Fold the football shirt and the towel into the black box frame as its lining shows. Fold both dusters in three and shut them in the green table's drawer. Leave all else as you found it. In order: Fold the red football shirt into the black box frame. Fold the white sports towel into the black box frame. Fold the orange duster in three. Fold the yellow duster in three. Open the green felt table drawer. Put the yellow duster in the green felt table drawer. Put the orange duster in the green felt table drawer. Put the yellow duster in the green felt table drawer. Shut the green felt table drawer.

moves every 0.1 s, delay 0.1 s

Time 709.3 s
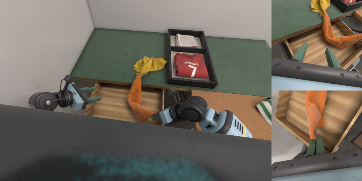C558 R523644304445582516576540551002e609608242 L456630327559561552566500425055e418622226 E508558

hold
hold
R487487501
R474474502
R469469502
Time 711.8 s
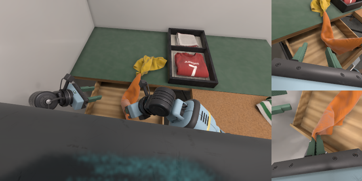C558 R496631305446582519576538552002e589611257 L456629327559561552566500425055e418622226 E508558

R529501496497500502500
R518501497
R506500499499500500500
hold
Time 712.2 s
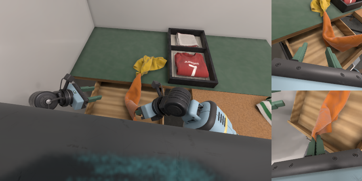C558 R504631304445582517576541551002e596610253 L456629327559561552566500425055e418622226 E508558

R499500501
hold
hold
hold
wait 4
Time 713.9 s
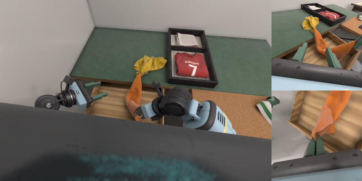C558 R504631304445582516576541551002e596610254 L468616327574534558557512419055e417621222 E508558

L515463497520500486500e501498489
L509460498519497485500e501498488
L502462499518493484500e500498487
L495464500516490484500e500497486
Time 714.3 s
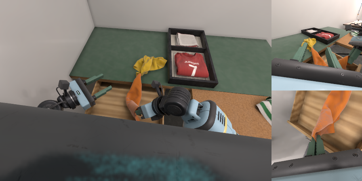C558 R504632304445582516576541551002e596610254 L473600326576500565563522426055e417620217 E508558

L488469502513487485500e501497486
L482475504509483485500e501496486
L477485506505480487500e501496485
L473496506500479489500e502496485
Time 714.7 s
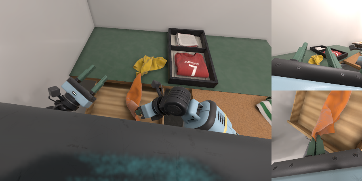C558 R504632304445582516576541551002e596610254 L468588327561474575579519442055e417619212 E508558

L472507506495478491500e502496485
L473518505489479494500
L476528503484481497500
L479537499481483499500e502495486
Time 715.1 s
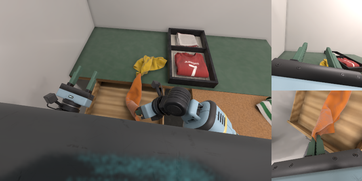C558 R504631304445582516576541551002e596610254 L455592329527477594596504473055e417616205 E508558

L485544495479487501500e504495486
L492548489476491502500e502495488
L498549484475494504500e500495489
L503550479474498504500e500495490
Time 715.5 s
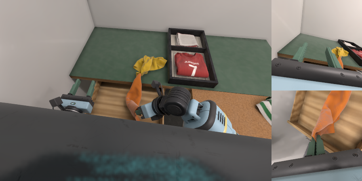C558 R504632304445582516576541551002e596610254 L449612326510510599600499490055e418614199 E508558

L507546476475501504500e500495491
L511542474477504504500e499495492
L512536473480506504500e499496493
L512531473482507503500e499496493
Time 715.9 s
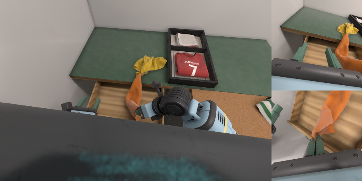C558 R504632304445582516576541551002e596610254 L453631315511545589599502487055e418612195 E508558

L512525475484507502500e500497495
L511518479487506502500e500498497
L509515483490505501500e499498498
L506509488493504501500e499499498
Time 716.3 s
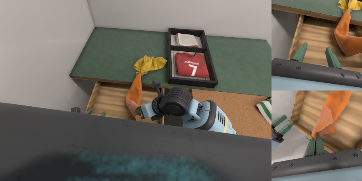C558 R504632304445582516576541551002e596610254 L458641305517563575597501477055e418611193 E508558

L503505493
L502502497499501500500
hold
hold
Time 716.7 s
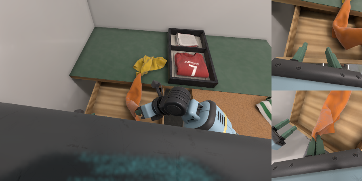C558 R504632304445582516576541551002e596610254 L460643302519567572597500474055e418610192 E508558

R499498500 L499500501500500500490
R491486500502500500500
R483472501503500500500 L500500500500500500482
R479466501504500499500
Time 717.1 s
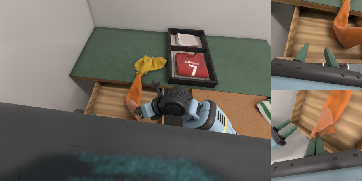C558 R501627304445581518576540552002e592610257 L460643302519567572597500474038e417611193 E508558

R478466501504499499500
R478466502504499499500
R478466502504500499500
R479466502504500499500
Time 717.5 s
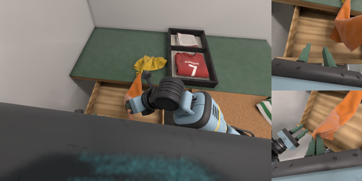C558 R492612305446581523576535555002e582607267 L460643302519567572597500474036e418610193 E508558

R478469501504499500500
R476481499505499500500
R475494496505500499500
R474499495505500499500
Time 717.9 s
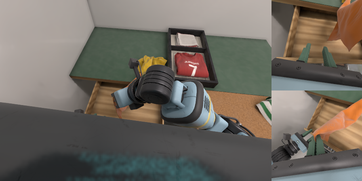C558 R482602304447580528576531557002e571603274 L460643302519567572597500474036e418610192 E508558

R475499495505499499500
R485500497
R495500499501500500500
hold
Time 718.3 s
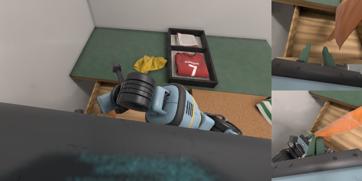C558 R474602303448579532576526559002e565603275 L460643302519567572597500474036e418610193 E508558

hold
hold
hold
hold
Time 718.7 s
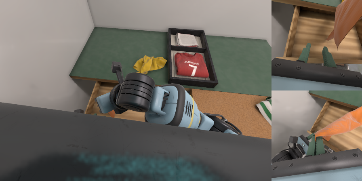C558 R474602303448579532576526559002e565603275 L460643302519567572597500474036e418610193 E508558

hold
hold
hold
hold
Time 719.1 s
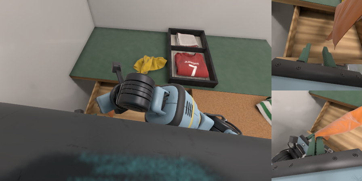C558 R474602303448579532576526559002e565603275 L460643302519567572597500474036e418610193 E508558

hold
hold
hold
hold
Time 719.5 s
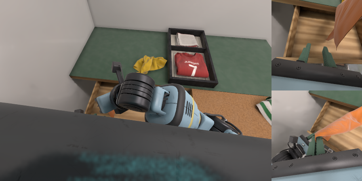C558 R474602303448579532576526559002e565603275 L460643302519567572597500474036e418610193 E508558

hold
hold
hold
hold
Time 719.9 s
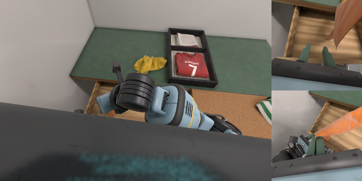C558 R474602303448579532576526559002e565603275 L460643302519567572597500474036e418610193 E508558

L500499499500499500500
L501497495500497500500
L502496491500496500500
L502497492500497500500e496496496
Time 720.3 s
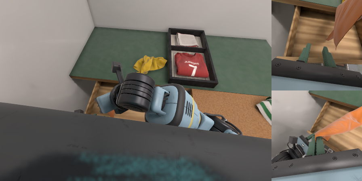C558 R474602303448579532576526559002e565603275 L460643301518567572597500476036e420610191 E508558

Le475499511
Le466500519
Le466499522
Le466497524
